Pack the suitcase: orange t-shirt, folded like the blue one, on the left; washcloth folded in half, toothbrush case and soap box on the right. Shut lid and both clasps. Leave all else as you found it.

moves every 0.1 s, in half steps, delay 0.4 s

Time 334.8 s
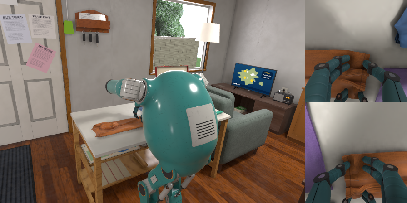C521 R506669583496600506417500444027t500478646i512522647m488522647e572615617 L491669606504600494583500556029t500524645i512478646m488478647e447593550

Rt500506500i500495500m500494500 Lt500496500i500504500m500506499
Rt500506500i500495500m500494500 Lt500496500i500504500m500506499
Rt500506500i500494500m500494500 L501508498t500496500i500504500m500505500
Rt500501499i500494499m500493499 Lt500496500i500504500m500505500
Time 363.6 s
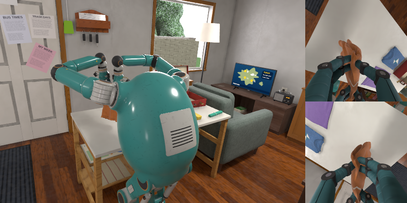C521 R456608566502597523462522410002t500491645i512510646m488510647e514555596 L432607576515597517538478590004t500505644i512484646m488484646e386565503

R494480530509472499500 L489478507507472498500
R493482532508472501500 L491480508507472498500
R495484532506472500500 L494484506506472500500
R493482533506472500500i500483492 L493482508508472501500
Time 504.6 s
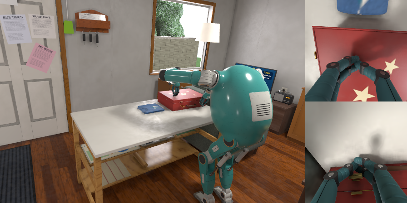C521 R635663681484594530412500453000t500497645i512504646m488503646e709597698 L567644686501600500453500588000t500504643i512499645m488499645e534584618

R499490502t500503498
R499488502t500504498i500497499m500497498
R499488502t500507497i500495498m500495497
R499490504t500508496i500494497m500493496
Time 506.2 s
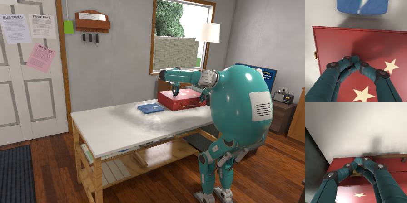C521 R634653683484594530412500453000t500496645i512505646m488504646e709592699 L567644686501600500453500588000t500504643i512499645m488499645e534584618

hold
hold
Rt500501499m500499499
Rt500501500
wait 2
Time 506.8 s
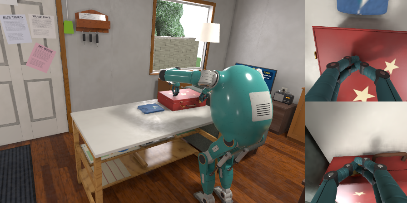C521 R633653684484594530412500453000t500495645i512504646m488504646e709591700 L567644686501600500453500588000t500504643i512499645m488499645e534584618

hold
hold
Ri500499500
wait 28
R499500504
R498500506
R498500506
R500502506
R499502508
R497502508
R497500509503500499500
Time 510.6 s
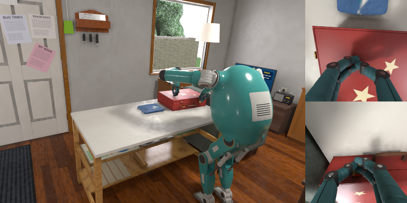C521 R633653685484594530412500453000t500496645i512504647m488504646e709591700 L567644686501600500453500588000t500504643i512499645m488499645e534584618

R499500502500500500500
Ri500499499
R500502500500500500500
hold
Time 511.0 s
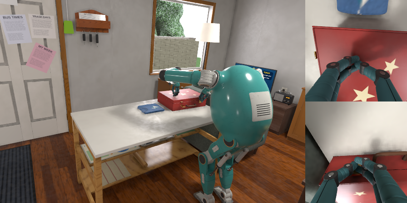C521 R633653685484594529412500453000t500496645i512504647m488504646e710591700 L567644686501600500453500588000t500504643i512499645m488500645e534584618

Rt500502499
hold
hold
Rm500498499
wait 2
R503496492
R504494482502500501500
R504494476
R504494476
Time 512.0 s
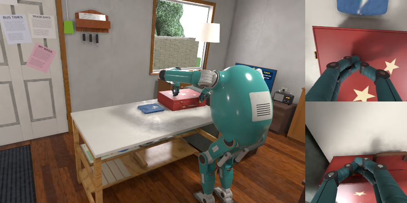C521 R633653685484594530412500453000t500496645i512504646m488504646e709591700 L567645686501600500453500588000t500504643i512499645m488500645e534584618

R499494478
R491496482
R486498480
R480500478
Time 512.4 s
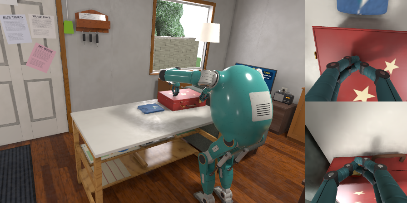C521 R634652682484594530412500453000t500496645i512504646m488504646e709591699 L567645686501600500453500588000t500504643i512499645m488500645e534584618

R476500477
R471498473
R467498472
R465498471
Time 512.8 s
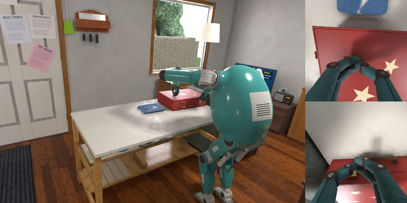C521 R632651677483594530412500453000t500496645i512504646m488504646e705592699 L567645686501600500453500588000t500504643i512499645m488500645e534584618

R462500470
R461500472
R461500472
R460500474
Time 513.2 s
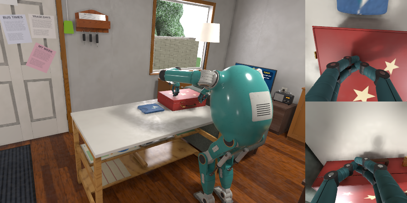C521 R626651671484594530412500453000t500496645i512504646m488504646e696594698 L567645686501600500453500588000t500504643i512499645m488500645e534584618

R462502476
R462502476
R462504476
R461506478500500500500
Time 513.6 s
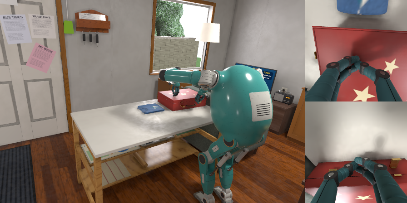C521 R618650665484594530412500453000t500496645i512504646m488504646e685595694 L567645686501600500453500588000t500504643i512499645m488500645e534584618

R463506479e460496480
R463508479
R464508481
R468508483
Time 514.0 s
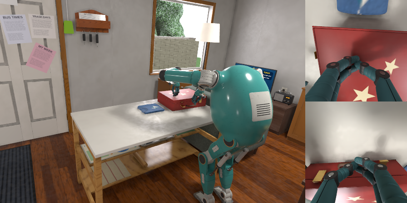C521 R609651659484594530412500453000t500496645i512504646m488504646e675596690 L567645686501600500453500588000t500504643i512499645m488500645e534584618

R470510483
R471512486
R474512489t500501499
R476514490
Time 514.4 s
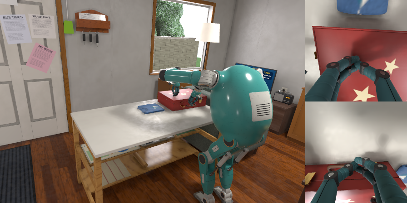C521 R601652655484594531412500453000t500496645i512504646m488504646e667596685 L567645686501600500453500588000t500504643i512499645m488500645e534584618

R480518491i500498499
R484520492t500502499
R486520493
R487518495
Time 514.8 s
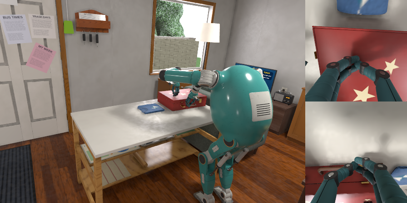C521 R595655651484594531412500453000t500496645i512504646m488504646e661598681 L567645686501600500453500588000t500504643i512499645m488500645e534584618

R492510497
R498504499
hold
hold
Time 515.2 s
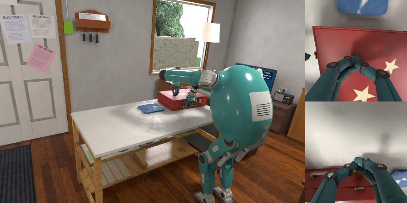C521 R591659649484594531412500453000t500496644i512504646m488504646e658600678 L567645686501600500453500588000t500504643i512499645m488500645e534584618

hold
R499506502
R499510502
R497512501
R497512501
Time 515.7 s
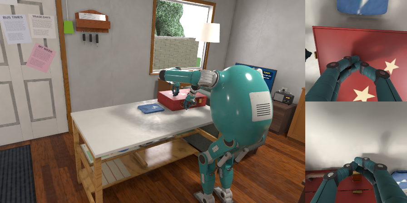C521 R590660649484594530412500453000t500496644i512504646m488504646e658600677 L567645686501600500453500588000t500504643i512499645m488500645e534584618

R497512501
R497510501
R499510504
R499510504
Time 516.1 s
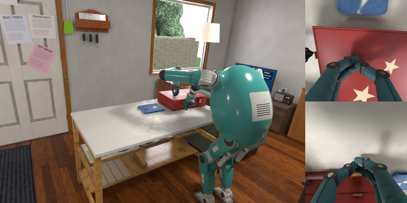C521 R590662649484594531412500453000t500496644i512504646m488504646e658601677 L567645686501600500453500588000t500504643i512499645m488500645e534584618

R496508505
R496504505
R496504505
R495504509
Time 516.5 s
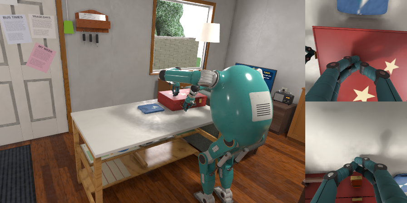C521 R590664649484594530412500453000t500496644i512504646m488504646e658602676 L567645686501600500453500588000t500504643i512499645m488500645e534584618

R494502511
R494502511
R494502511
R494502511
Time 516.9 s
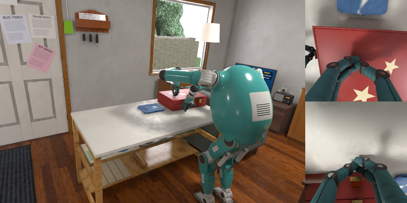C521 R589665650484594531412500453000t500496644i512504646m488504646e658603676 L567645686501600500453500588000t500504643i512499645m488500645e534584618

R494502511
R494500511
R497500509
R497500509m500496500
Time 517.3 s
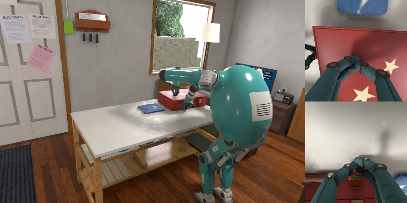C521 R588666653484594530412500453000t500496644i512504646m488504646e658603676 L567645686501600500453500588000t500504643i512499645m488500645e534584618

R496496507
R496492505
R499490504
R499488504t500507497i500495498m500493497
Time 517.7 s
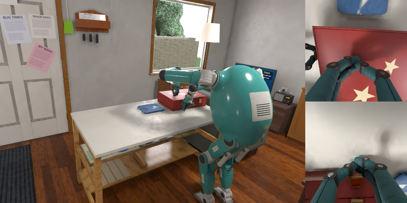C521 R587666655484594531412500453000t500496644i512504646m488504646e658602677 L567645686501600500453500588000t500504643i512499645m488500645e534584618

R499488504
R499490502t500509496i500494497m500491496
R500490500t500506498i500496498m500494497
R500490500
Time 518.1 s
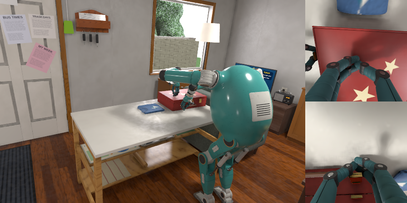C521 R586664655484594530412500453000t500496644i512504646m488503647e658602677 L567645686501600500453500588000t500504643i512499645m488500645e534584618

R500490500t500507497i500495498m500493496
R500488500t500509496i500493498m500491496
R500488500t500511494i500492496m500490495
R500490500t500512493i500491495m500489494
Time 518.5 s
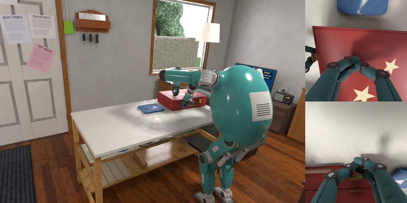C521 R586661655484594531412500453000t500497645i512503646m488502647e658600677 L567645686501600500453500588000t500504643i512499645m488500645e534584618

R499490502t500513493i500490495m500487494
R499490502t500513493i500490495
R499490504t500502499i500498499m500498498
R499490504t500498501i500501501m500502500
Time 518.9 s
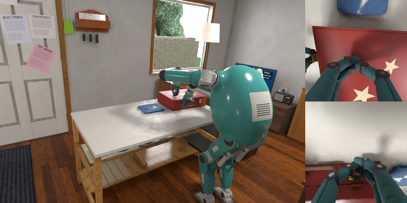C521 R586659655484594530412500453000t500497644i512503646m488502647e658599678 L567645686501600500453500588000t500504643i512499645m488500645e534584618

R496490505t500498501i500502501m500502500
R496490505t500499500i500501500
R496492507
R496494507
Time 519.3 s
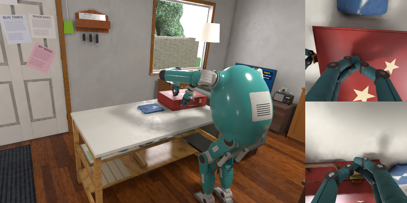C521 R586657656484594531412500453000t500497644i512503646m488502647e658598678 L567645686501600500453500588000t500504643i512499645m488500645e534584618

R496494507t500501499i500499499m500499499
R497494508e499488504
R497494508
R497496508i500499500
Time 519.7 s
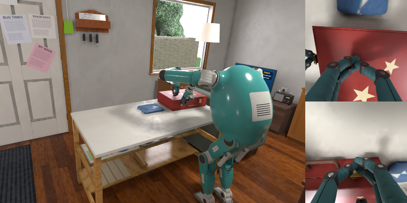C521 R586654657484594530412500453000t500496645i512505646m488504647e658597679 L567645686501600500453500588000t500504643i512499645m488500645e534584618

hold
hold
hold
hold
